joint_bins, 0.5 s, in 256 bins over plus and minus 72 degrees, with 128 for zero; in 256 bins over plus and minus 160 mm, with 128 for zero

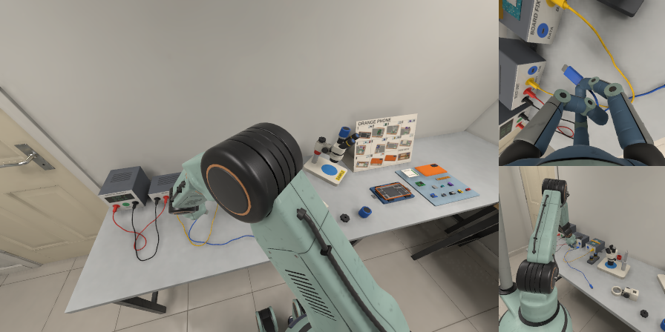R joints -39 35 102 -54 26 -94, 472 320 859, 42 0 -91, -91 1 -42, 10, tips 0 27 98, 5 2 145, -6 1 145. Torso joints 247. Base. Camera 54 192 1498, 70 -16 -70, -22 -98 0

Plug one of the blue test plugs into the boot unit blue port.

126 155 82 151 142 103 11 128 128 128 128 128 128 128 128 128 128 128 128 128
